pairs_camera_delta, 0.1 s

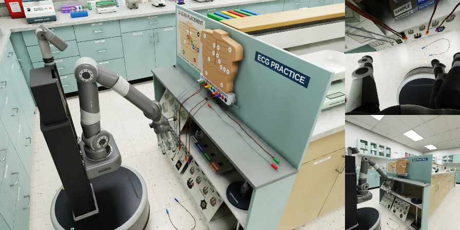R -35 123 1596, 27 54 80, 12 80 -59, 152, tips 0 -93 176, 30 124 157, 0 90 178, -30 124 156. Base. Camera 1580, -2 -83 -56

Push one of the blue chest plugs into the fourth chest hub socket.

position x=+1 y=+18 z=+12 rotation rx=+0.0 ry=+0.1 rz=+0.0 thumb thumb_x=+0 thumb_y=-1 thumb_z=-1 index index_x=+0 index_y=-1 index_z=+1 middle middle_x=+0 middle_y=+0 middle_z=+0 ring ring_x=+0 ring_y=-1 ring_z=+1 | base forward=+0 left=+0 turn_left=+0.0
